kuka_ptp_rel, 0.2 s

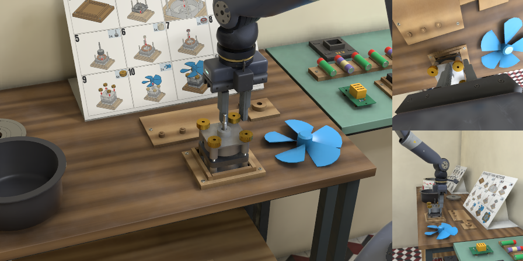R joints 11 37 86 -1 58 -160, 510 -92 94, -1 -1 -100, -52 -85 1, 30. Torso joints 460. Base. Camera -61 797 772, 49 -66 -56, -80 -60 1

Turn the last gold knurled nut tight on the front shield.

PTP_REL {A1 -0.02, A2 0.03, A3 -0.04, A4 -0.15, A5 0.02, A6 -2.53}
